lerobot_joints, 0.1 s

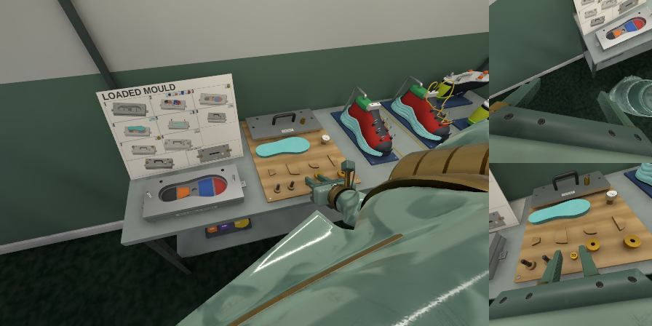R joints -48 84 -25 133 -17 -85 -27, 252 -434 60, 75 -33 -58, -40 -92 0, 32. L joints 37 105 -8 137 -98 78 -36, 364 324 399, 53 -20 -83, -77 -53 -36, 110. Torso joints 390. Base. Head -37 52. Camera 108 -45 590, 49 -37 -79, -60 -80 0
{"right_j1.pos": -47.7, "right_j2.pos": 84.1, "right_j3.pos": -24.6, "right_j4.pos": 133.3, "right_j5.pos": -16.8, "right_j6.pos": -84.9, "right_j7.pos": -27.2, "right_grip.pos": 29, "left_j1.pos": 37.2, "left_j2.pos": 105.1, "left_j3.pos": -7.7, "left_j4.pos": 137.4, "left_j5.pos": -98.1, "left_j6.pos": 77.6, "left_j7.pos": -36.5, "left_grip.pos": 100, "t1.pos": 390.2, "forward.pos": 0.0, "left.pos": 0.0, "turn_left.pos": 0.0, "pan.pos": -36.8, "tilt.pos": 52.0}

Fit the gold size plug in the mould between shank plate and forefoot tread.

{"right_j1.pos": -47.4, "right_j2.pos": 83.6, "right_j3.pos": -24.7, "right_j4.pos": 133.2, "right_j5.pos": -16.8, "right_j6.pos": -84.7, "right_j7.pos": -27.8, "right_grip.pos": 29, "left_j1.pos": 37.3, "left_j2.pos": 105.1, "left_j3.pos": -7.7, "left_j4.pos": 137.5, "left_j5.pos": -98.1, "left_j6.pos": 77.6, "left_j7.pos": -36.4, "left_grip.pos": 100, "t1.pos": 390.3, "forward.pos": 0.0, "left.pos": -0.1, "turn_left.pos": 0.0, "pan.pos": -36.8, "tilt.pos": 51.9}
